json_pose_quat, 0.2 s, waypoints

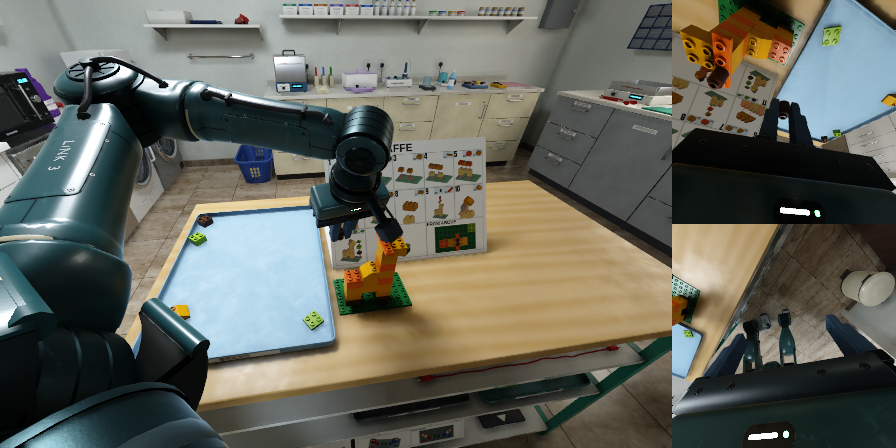R 422 -201 316, 0 0 -100, 0 -100 0, 110. L 423 242 187, 24 30 -93, -79 61 -1, 15. Base. Camera 103 47 483, 68 43 -59, 54 -84 0
{"right": {"position": [0.422, -0.201, 0.316], "rotation": [0.000, 1.000, 0.000, 0.000], "gripper": 0.110}, "left": {"position": [0.423, 0.242, 0.187], "rotation": [0.175, -0.435, 0.880, 0.081], "gripper": 0.015}, "base": [0.000, 0.000, 0.000]}

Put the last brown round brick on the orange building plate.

{"right": {"position": [0.422, -0.201, 0.315]}, "left": {"position": [0.434, 0.195, 0.198], "rotation": [0.180, -0.380, 0.905, 0.070], "gripper": 0.000}}
